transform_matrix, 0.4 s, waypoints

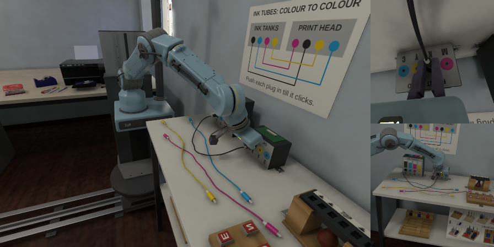R 680 319 53, -1 52 -86, -100 0 1, 11. Camera 1091 -53 388, -84 30 -46, 33 94 2
matrix: 0.000 -1.000 -0.008 0.680 -0.857 -0.005 0.516 0.319 -0.516 0.007 -0.857 0.053; gripper: 0.011

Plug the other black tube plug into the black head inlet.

matrix: 0.000 -1.000 -0.007 0.680 -0.856 -0.004 0.516 0.334 -0.516 0.006 -0.856 0.053; gripper: 0.000
